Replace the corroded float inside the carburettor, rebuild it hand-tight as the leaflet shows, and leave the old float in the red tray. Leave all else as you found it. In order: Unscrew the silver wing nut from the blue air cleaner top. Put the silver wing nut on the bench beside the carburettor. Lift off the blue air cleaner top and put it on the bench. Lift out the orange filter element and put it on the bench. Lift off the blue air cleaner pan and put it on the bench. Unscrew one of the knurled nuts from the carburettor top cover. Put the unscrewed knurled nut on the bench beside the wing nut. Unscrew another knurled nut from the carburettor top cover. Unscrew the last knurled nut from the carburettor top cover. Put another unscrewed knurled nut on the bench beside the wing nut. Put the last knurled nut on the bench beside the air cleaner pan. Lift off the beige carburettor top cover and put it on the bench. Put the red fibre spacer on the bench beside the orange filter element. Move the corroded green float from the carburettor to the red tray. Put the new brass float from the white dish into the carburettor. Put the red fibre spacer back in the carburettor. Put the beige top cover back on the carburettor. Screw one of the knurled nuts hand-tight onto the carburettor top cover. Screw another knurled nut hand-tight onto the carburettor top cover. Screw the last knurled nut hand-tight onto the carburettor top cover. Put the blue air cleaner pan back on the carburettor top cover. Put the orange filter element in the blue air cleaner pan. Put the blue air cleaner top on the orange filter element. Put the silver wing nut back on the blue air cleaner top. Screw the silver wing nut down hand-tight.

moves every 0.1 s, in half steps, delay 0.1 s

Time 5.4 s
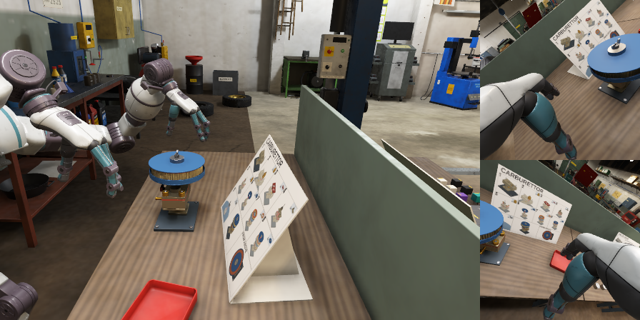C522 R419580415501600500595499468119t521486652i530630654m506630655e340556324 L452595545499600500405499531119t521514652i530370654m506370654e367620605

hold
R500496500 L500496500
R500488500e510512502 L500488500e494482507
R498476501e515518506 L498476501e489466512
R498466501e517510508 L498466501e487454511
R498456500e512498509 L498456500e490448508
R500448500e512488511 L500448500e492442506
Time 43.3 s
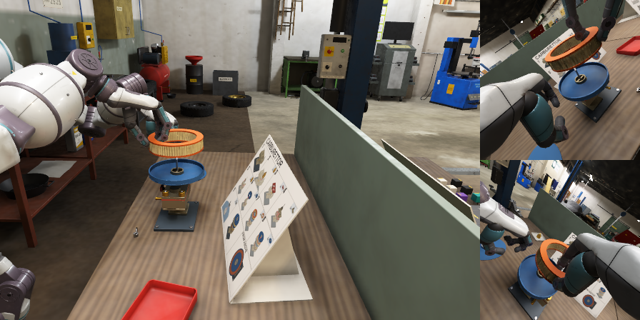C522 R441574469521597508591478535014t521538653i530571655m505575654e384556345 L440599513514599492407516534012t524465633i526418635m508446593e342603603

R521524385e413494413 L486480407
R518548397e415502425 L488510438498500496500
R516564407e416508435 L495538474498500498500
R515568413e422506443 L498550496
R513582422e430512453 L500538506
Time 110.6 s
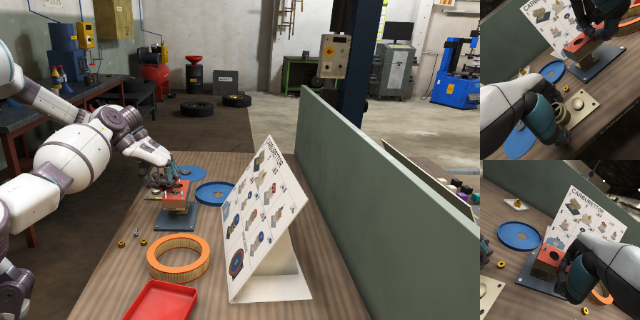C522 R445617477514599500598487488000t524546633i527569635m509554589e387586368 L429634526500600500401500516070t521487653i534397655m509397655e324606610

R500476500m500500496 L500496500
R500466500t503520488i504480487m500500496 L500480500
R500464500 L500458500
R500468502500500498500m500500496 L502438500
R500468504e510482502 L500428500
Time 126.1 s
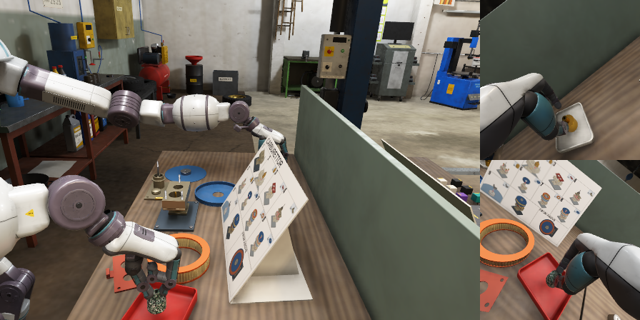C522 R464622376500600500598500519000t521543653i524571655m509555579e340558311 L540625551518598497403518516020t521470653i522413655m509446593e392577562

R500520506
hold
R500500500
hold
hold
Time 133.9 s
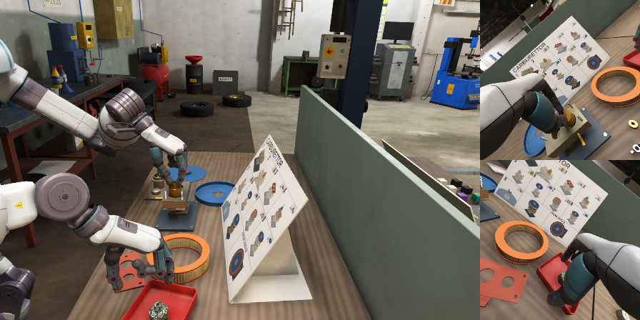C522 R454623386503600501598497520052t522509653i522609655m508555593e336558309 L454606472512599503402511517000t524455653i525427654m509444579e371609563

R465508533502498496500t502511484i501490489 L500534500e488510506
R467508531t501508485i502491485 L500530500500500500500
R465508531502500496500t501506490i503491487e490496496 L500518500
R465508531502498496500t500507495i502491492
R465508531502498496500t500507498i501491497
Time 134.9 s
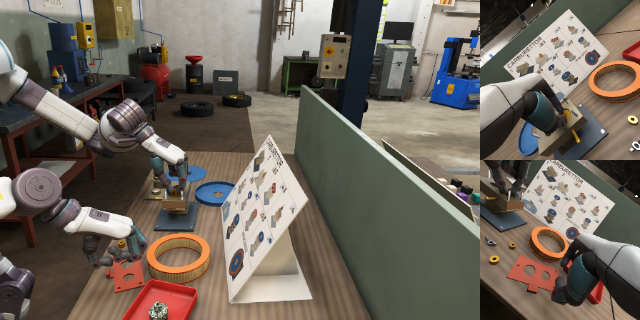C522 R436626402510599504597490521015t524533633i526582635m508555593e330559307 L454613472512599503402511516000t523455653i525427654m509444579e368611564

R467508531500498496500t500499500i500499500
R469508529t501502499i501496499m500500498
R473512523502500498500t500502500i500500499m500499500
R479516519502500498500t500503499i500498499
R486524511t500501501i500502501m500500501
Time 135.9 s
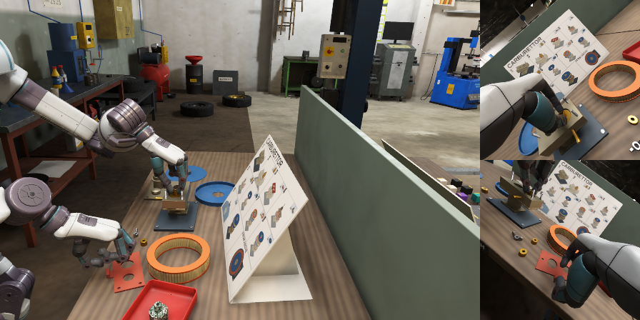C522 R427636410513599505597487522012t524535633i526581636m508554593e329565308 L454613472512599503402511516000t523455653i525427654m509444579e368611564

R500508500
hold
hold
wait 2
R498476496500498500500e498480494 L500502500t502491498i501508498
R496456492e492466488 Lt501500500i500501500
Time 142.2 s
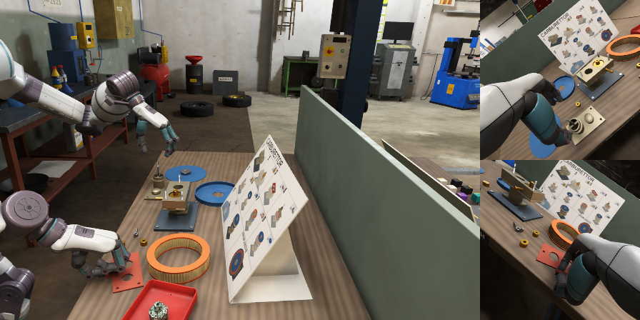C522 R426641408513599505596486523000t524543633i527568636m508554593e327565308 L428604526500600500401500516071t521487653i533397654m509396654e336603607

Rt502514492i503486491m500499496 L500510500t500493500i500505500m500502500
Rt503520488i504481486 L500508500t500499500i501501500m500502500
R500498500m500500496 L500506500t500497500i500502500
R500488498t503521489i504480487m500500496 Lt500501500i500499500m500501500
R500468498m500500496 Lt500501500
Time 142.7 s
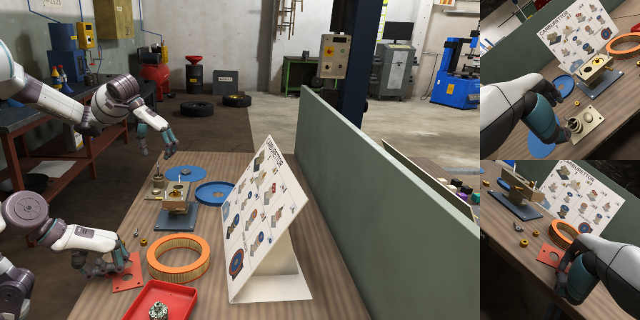C522 R426641408513599505596486523000t524544633i528567635m509554588e327565308 L428606526500600499401500516063t521483653i534400654m509399654e334603607

R502432500500502500500t503521488m500500496
R504402512
R514402547500506502500m500500496e543494514
R523422581500510502500e581530537
R530432595500512502500m500501497e600546554 L502502502
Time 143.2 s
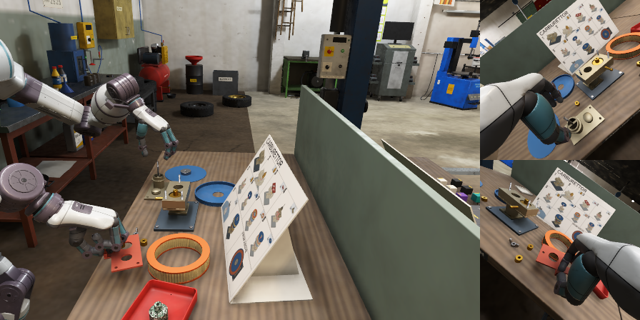C522 R427624411513599505597486521000t523545633i527567636m509554582e329561307 L428606525500600500401500516064t521484653i533400654m509399654e334603607

R528432593498512500500e602544562
R526426593498514500500e605538570
R524438597498514500500m500501499e613538584
R528462605498514500500e614544599
R532488611498516500500e612548610
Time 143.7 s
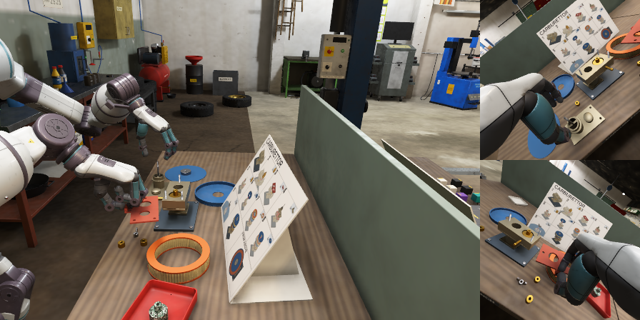C522 R434607434513599504599487510000t523545633i527567636m509555579e354571323 L428606526500600500401500516064t521484653i533400654m509399654e334603607

R534500615500518500500e603548620
R534504613500518500500e593542624
R532500615498516500500e587532629
R530500615498516500500e579524629
R526504597498512498500e560518608
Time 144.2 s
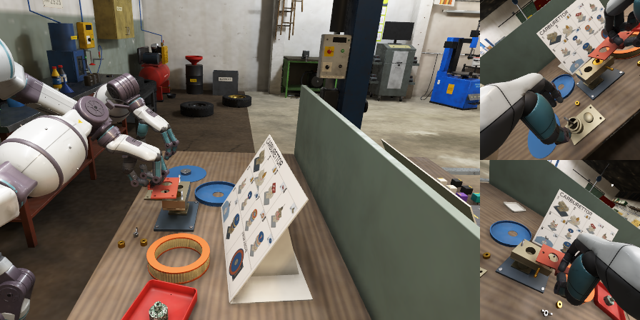C522 R442606462512599502599488496000t523545633i527567636m509556579e379581352 L428606526500600500401500516064t521484653i533400654m509399654e334603607

R519514571500508498500e535516575
R509514534500504498500
R502504510
R500500498
hold
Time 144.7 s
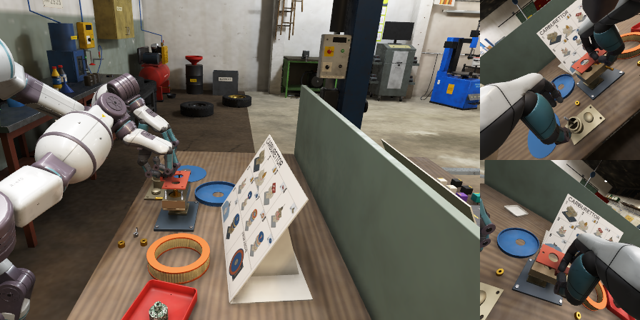C522 R446607477513599500599487489000t523545633i527567636m509556579e388584370 L428606526500600500401500516064t521484653i533400654m509399654e334604607

hold
hold
hold
hold
R498502498502500498500 L500524500
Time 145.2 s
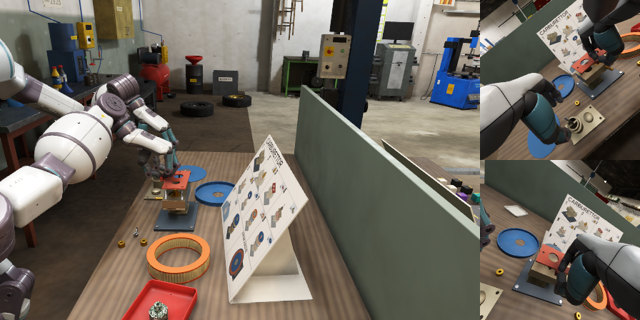C522 R446607477513599500599487489000t523545633i527567636m509556579e388584369 L428606526500600499401500516064t521484653i533400654m509399654e334604607

R496504498506500498500 L502550500
L502588502502500500500
L504604502
L502602502
L500580500
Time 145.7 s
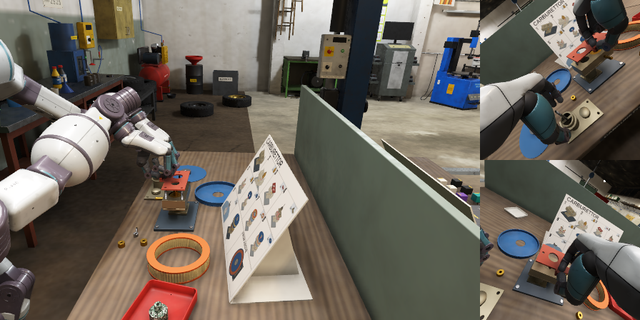C522 R445608477514599503598487489000t523545633i527567636m509556579e387585368 L429621526500600500401500516064t521484653i533399654m509399654e328608607

R500500500 L500544500
hold
L500500500
hold
hold
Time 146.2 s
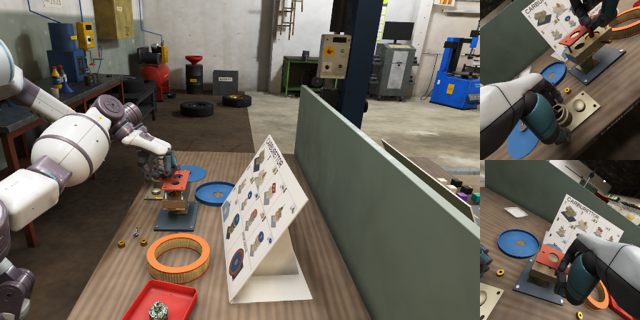C522 R445608477514599503598487489000t523545633i527567636m509556579e387585368 L429632526500600500401500516064t521484653i533400654m509399654e323611606

hold
R498500500500502500500
hold
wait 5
R500498502498500498500
hold
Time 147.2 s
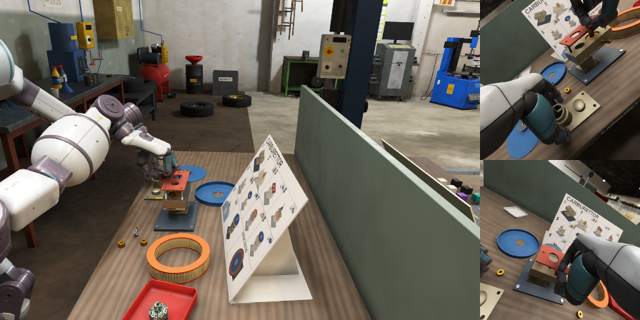C522 R445608477514599503598487488000t523545633i527567636m509556579e387586368 L429632526500600500401500516064t521484653i533400654m509399654e323611606

R500502502t505521488i505480485
R500506500
R500510498
R500508498
R500508500
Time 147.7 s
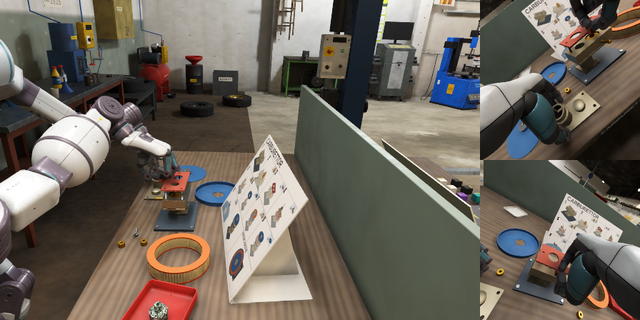C522 R445609477515599502598486488000t524545633i527567636m509556579e387586369 L429632526500600500401500516064t521484653i533400654m509399654e323611606

R500506502
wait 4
R500500500
hold
hold
R500512498
R500522498502500500500
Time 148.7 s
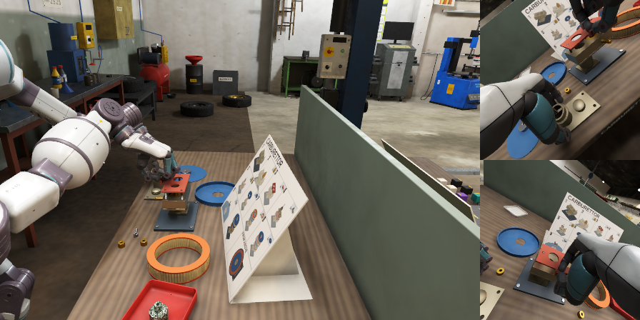C522 R445610477515599502598486488000t524545633i527567636m509556579e386587369 L429632526500600500401500516064t521484653i533400654m509399654e323611606

R500528498
R500524498
R500516500
hold
R500500500
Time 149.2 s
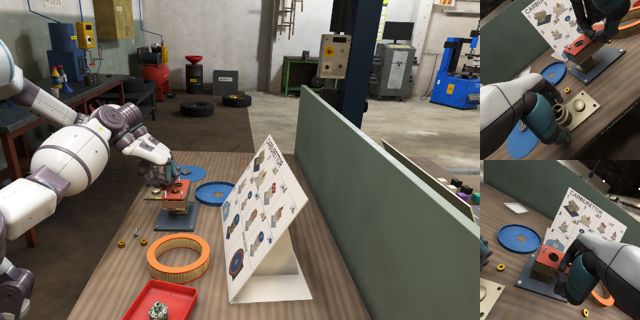C522 R445616477514599503598486488000t524545633i527567636m509556579e384590368 L429632526500600500401500516064t521484653i533400654m509399654e323611606

hold
hold
R500502500t502511495i502489493 L500506498t500497500i500504500m500503500
Rt501500500i500499500 L500510498t500495500i500505500m500505500
Rt500499500i500501500 L500512498i500505500m500505500
Rt500499500 L500508500t500496500i500505500m500505500
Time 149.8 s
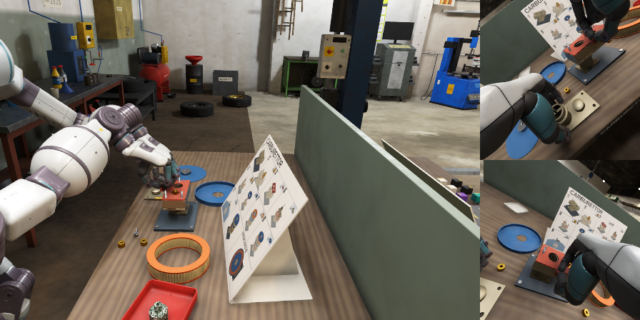C522 R445616477514599503598486488000t524544633i527567636m509556579e384590368 L429633526500600500401500516059t521482653i533403654m509402654e323611606

Rt500499500i500501500 L500506500t500496500i500505500m500505500
Rt500498500i500501500 Li500505500m500505500
Rt500495500i499506500m500500501 Lt500496500i500505500m500505500
R500496500t500492500i498512499m500499506 Lt500496500i500504500m500505500
R502478502i499510499m500498509e512484502 Lt500496500i500504500m500505500
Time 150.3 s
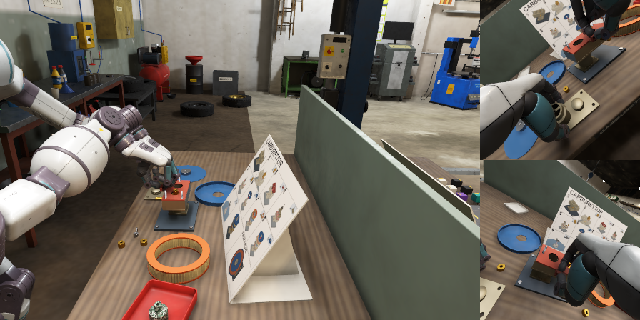C522 R445616477515599503598486488001t523541633i527570636m509556579e384590368 L429634526500600500401500516045t522476653i533411654m509410654e322612606

R502454504t501498500i500505499m500499509e518474507 Lt500496500i500504500m500505500
R500436498500500502500t501501500m500500507e518470503 Lt500496500i500504500m500505500
R493436486502498502500i500499500e508472488 Lt500496500i500504500m500505500
R476464453504494504500m500500503e480482445 Lt500501500i500504500m500501500
R459498422508488506500e446494404 Lt500493499i500502500m500503499
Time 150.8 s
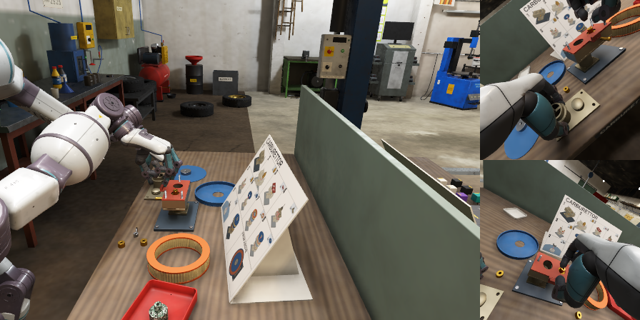C522 R445605476514599504598486488010t524537633i526580635m509554591e387584367 L429634526500600500401500516034t522471653i533416655m509417655e322612606

R450522402510486506500e419498379 Lt501479495i499508497m500509496
R448532398512486508500e405494374 L498498498500500500500t503467490i498514496m499515494
R452544406510486508500e398490384 L498484502t503467489i498515495
R455556416510486508500e396488394 L500466502t503465488i498517495m499517493
R455566416510488506500e392482400 L506428494
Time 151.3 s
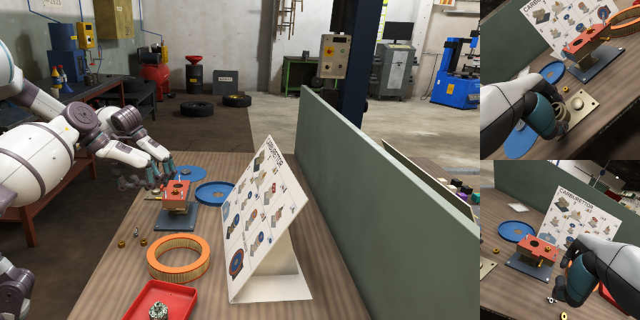C522 R433609455508599512600492498009t524537633i526579635m509554593e368583340 L428633526500600500401500516030t522468653i534417654m509418654e322612606

R455566414510488506500e392472406 L511398482
R465552429508490506500e415470427 L515372477498500500500
R478532455506494504500 L517372473e585466481
R491516482504496502500 L519382471e589468473
R498504496 L527396463498500500500e592470462
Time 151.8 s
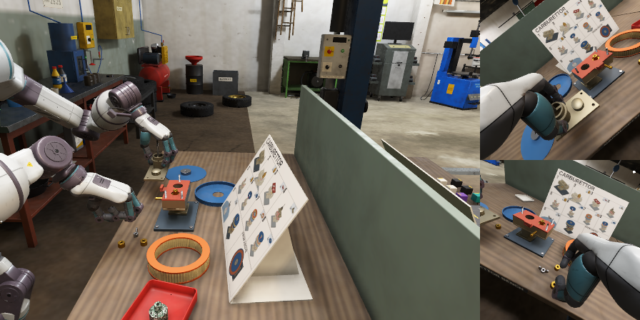C522 R424623437502598518600497507009t524537633i526579635m509554593e346577321 L431610522500600499401501516030t522468653i534417654m509418654e336606604

L540436440e588490443
L553472414496500500500e585502425
L558498400496500500500e575512417
L560502400494498498500e567510419
L560500400
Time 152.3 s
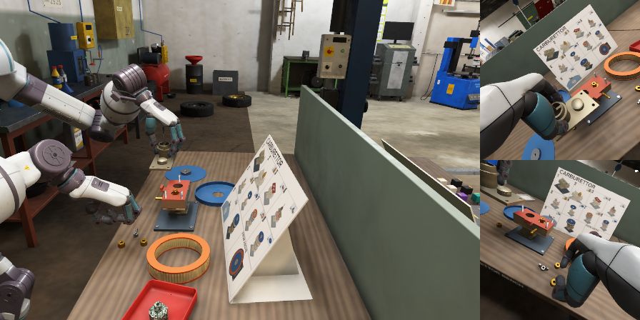C522 R424624437502598519600497508009t524537633i526579635m509554593e345576320 L441596505500600497401500516030t522468653i534417654m509418654e358604589

L558498402494500496500
L547496422
L530498449
L513498478
hold
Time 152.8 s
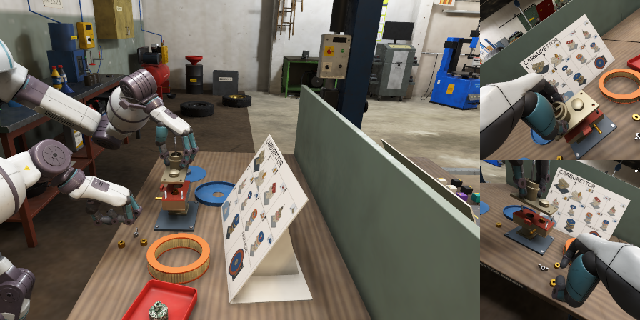C522 R424624437502598519600497508009t524537633i526579635m509554593e345576320 L454596484501600494401502515030t522468653i534417654m509418654e371604571

hold
L500498502496500498500
hold
hold
L500496500500500500500
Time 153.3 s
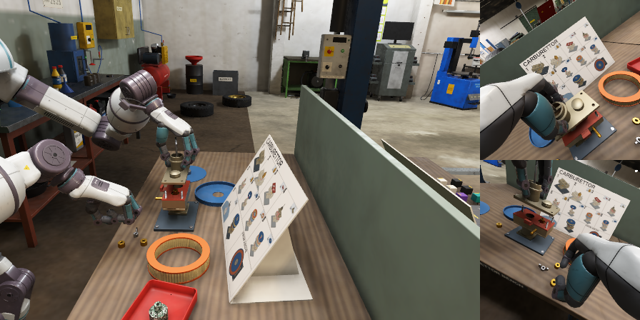C522 R424624437502598519600497508009t524537633i526579635m509554593e345576320 L455597484502600493401503515030t522468653i534417654m509418654e370605571

hold
hold
Rt500499501i499502502
Rt500493509i497512512
Rt500477519i496530519
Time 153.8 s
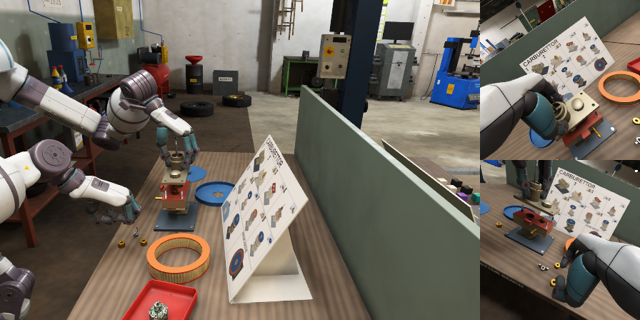C522 R424624437502598519600497508011t524536634i526581637m509554593e345576319 L455597484502600493401503515030t522468653i534417654m509418654e370605570

Rt501463518i497541513
Rt499463509i499533504
Rt497475500i500515499 Li497518494
Rt497487498i500507499
hold
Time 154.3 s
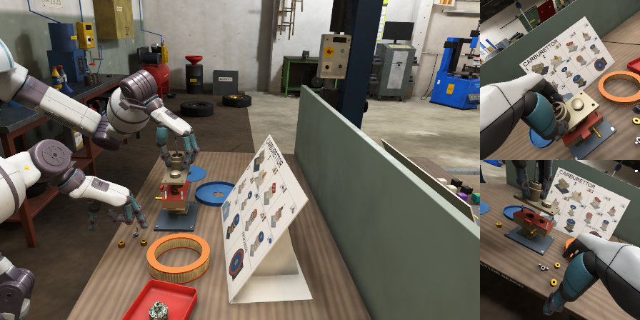C522 R424624437502598519600497508080t523490653i521627653m509554593e345576320 L455597484502600493401503515030t522468653i534417654m509418654e370605570

Rt499497499
hold
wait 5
R500500498t500509501i500496501 L498504500
R502502498t500512501i500493501 L498512502
R502506498t500513501i500491501 L498516502498502502500
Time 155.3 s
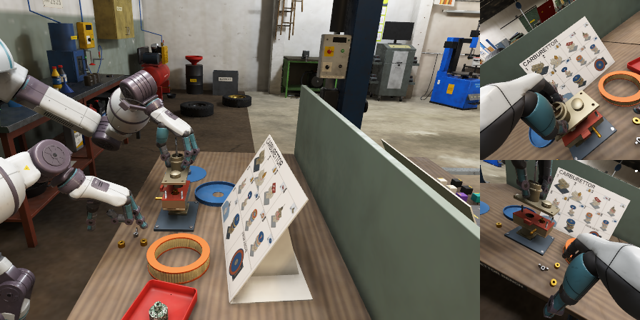C522 R424624437502598519600497508076t522492653i522623655m509554593e345576319 L455597484502600493401503515030t522468653i533417654m509418654e370605571

R500506500t500511500i500493499 L498514504
R500508500t500511500i500496498 L500512504
R500508500t500511500 L500512504
R500510500t500511500i500497499 L498508502
R498510500t500511500i500493500 L498502500
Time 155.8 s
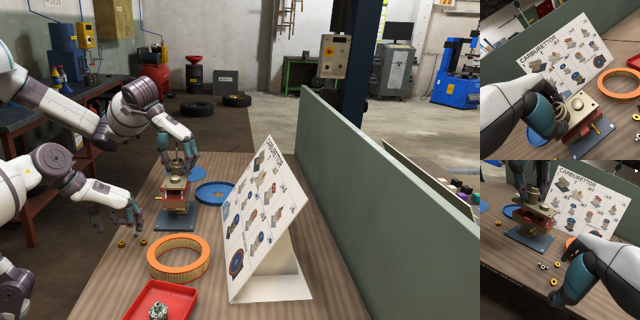C522 R424625437502598519600497508052t522510653i522611655m509554593e344577320 L454601484501600492401502516030t522468653i533417654m509418654e368607572

R498510500t500511500i500491500
R500510500t500510500i500490500
R500510500t500509500i500490500
R500510500t500508500i500489500
R500510500t500501500i501489500
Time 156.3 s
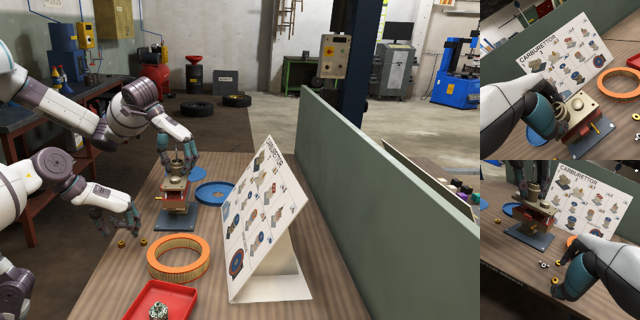C522 R424628437502598519600497508029t522526653i522597655m509554593e344578320 L454602484501600492401502516030t522468653i533417654m509418654e368607572

R500510500t500501500i500495500
R498508500t500502500i500495500
R498508500t500506499i500492499m500500499
R500508500t500499500i500499500m500501500
R500508500t500500501i500498500
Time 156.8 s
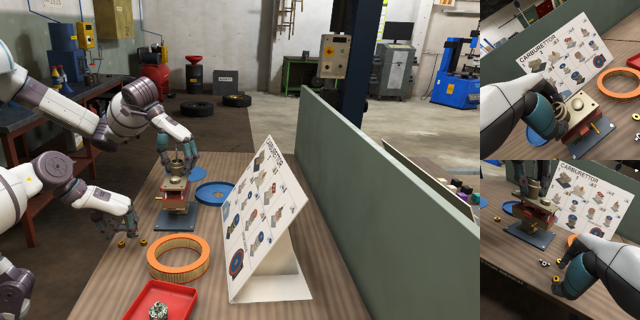C522 R424630437502598519600497508018t522531653i523584654m509554592e343579320 L454602484501600492401502516030t522468653i533417654m509418654e368607572

R500506500i500502500m500500501
R498506500t500501500
Ri500501500
R498502500
hold
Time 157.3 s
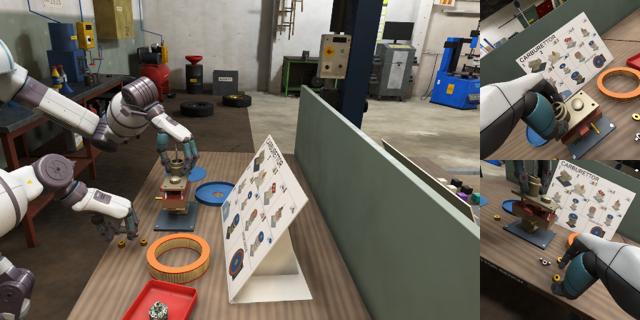C522 R424632437502598519600497508020t521530653i523586655m509554593e343580320 L454602484501600492401502516030t522468653i533417654m509418654e368607572

hold
R500500500
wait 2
L498496498500502500500
L496496498
L498500498500502498500
L498506500
L498508498
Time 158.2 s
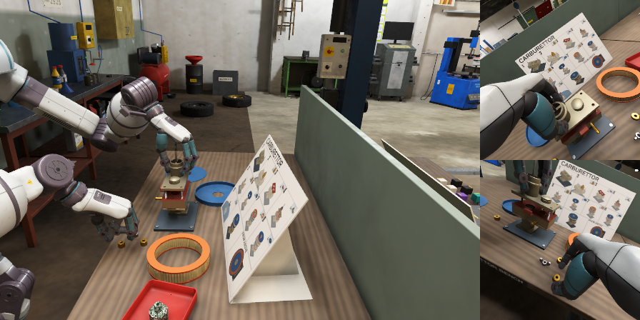C522 R424632437502598519600497508020t521530653i523586655m509554593e343580320 L454602484502600493402503517030t522468653i533417654m509418654e368607572

L498504496
L502500498
L504500502
L502500506
L498500506
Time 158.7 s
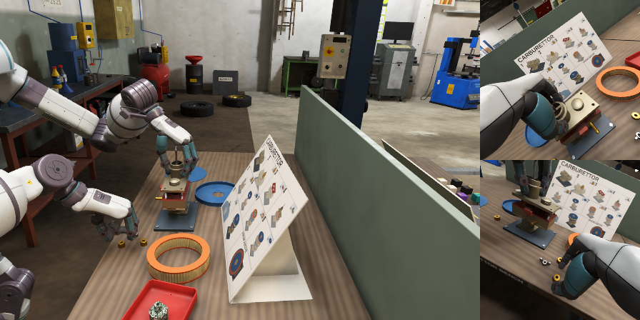C522 R424632436502598519600497508020t521530653i523586655m509554593e343580320 L454603484502600493402503517030t522468653i533417654m509418654e367608572

L496500502
L494496496
L496500496
L498504498
L500510500
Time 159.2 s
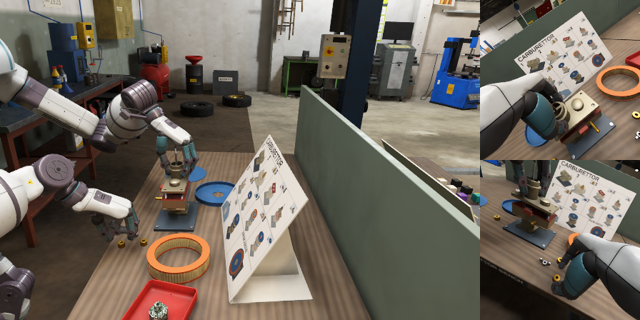C522 R424632437502598519600497508020t521530653i523586655m509554593e343580320 L454604484502600493402503517030t522468653i533417654m508418654e366608572

L500516500
L498518500
L498516500
L498510500t503467489i498519494
hold
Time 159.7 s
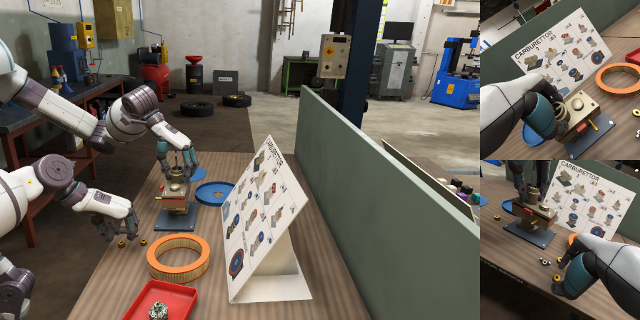C522 R424632437502598519600497508020t521530653i523586655m509554593e343580320 L454608484502600493402503517030t522468653i533417654m508418654e365610572

hold
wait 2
R500512500t500503500i500497500 L498500500t501483496i498510497m500509497
R500524500t500505500i500496500 Lt499500500i500501500m500501500
R500528500i500496500 Lt500501500i500499500m500499500
R500520500t500504500i501496500
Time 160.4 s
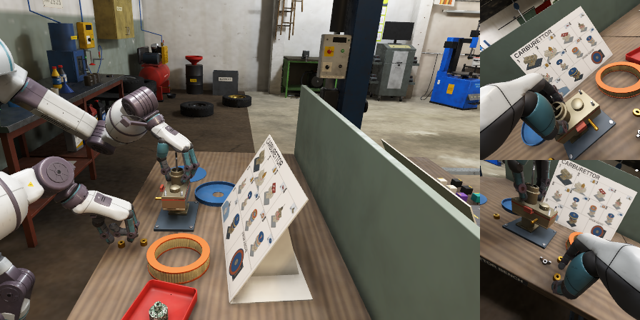C522 R424634437501598519600497508016t522533653i523584655m509554593e343581320 L454609484502600493402503517032t522469653i534416655m509417654e364610572

R500512500t500504500i501496500 Lt500501500i500500499m500500499
Rt500504500i501496500 Li500500499m500500499
Rt500504500i500496500 Lt500505500i500496500m500496500
Rt500505500i500496500 Lt500507500i500492500m500492500
Rt500505500i500496500 Lt500509500i499489500m500488500
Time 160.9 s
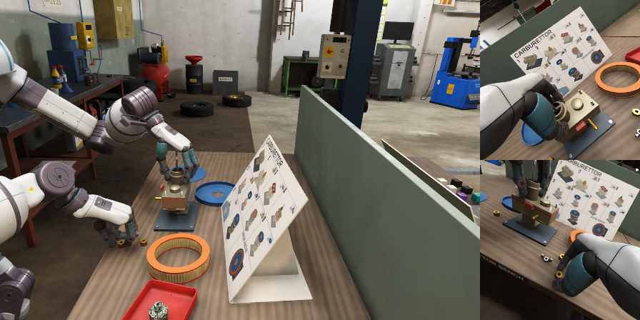C522 R424637437501598519600497508009t522537653i524578655m509554593e342582321 L454609484502600492402503517038t522471653i534413654m508414654e364610572

Rt500506499i500496500 L502498500t500510500i500489500m500489500
Rt500507499i501495500 L502482500t500510500i500490500m500490500
Rt500503499i500499500 L502460500t500508500i500494500e522478499
Rt501509498i501494498m500500498 L502440498t500504500e532468497
Rt501515495i502488495m500499496 L502432500
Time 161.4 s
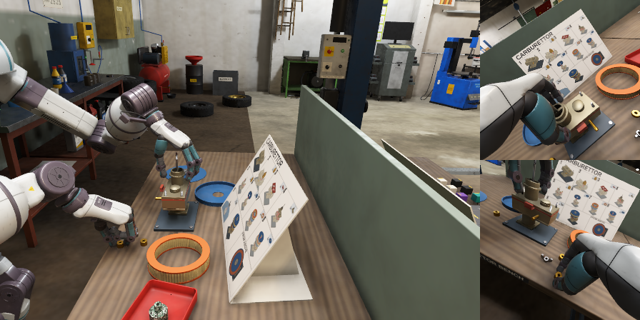C522 R424636437501598519600497508005t522539654i524574655m509554593e342582321 L454605484502600492402503517068t521486653i534397654m509398654e366609572

Rt502520494i503484494 L502428500
R502504498m500500496 L502430500
R500496496m500500496 L502422496
R498482496500502498500m500500496 L504418496
R504442504500506498500t502515496i502487496m500500496e516482501 L500448512500498502500
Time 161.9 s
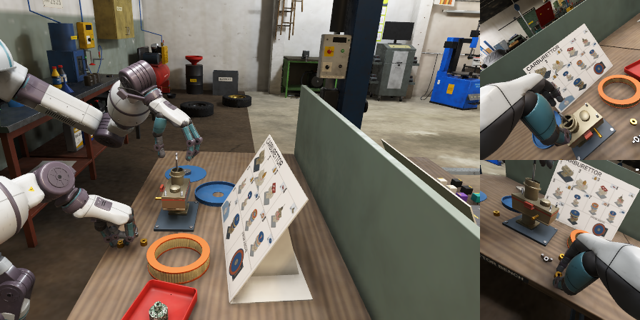C522 R424637436501598519600497508002t521541653i525573654m509554587e342582321 L454588484502600492402503517070t521487653i534397654m509397654e374601570

R513408515500512500500t502509498i501492498m500500496e538480513 L491498534498496502500
R533400535500524500500i500493498m500500496e568500541 L484550559494490502500
R546414554498534500500t502510497i501490497m500500497e591522572 L481580575492488500500
R552420560498540500500t502512496i502488496m500501497e607528590 L481594581490486502500
R554414556498540500500t502514496i502486496 L483582577490486500500
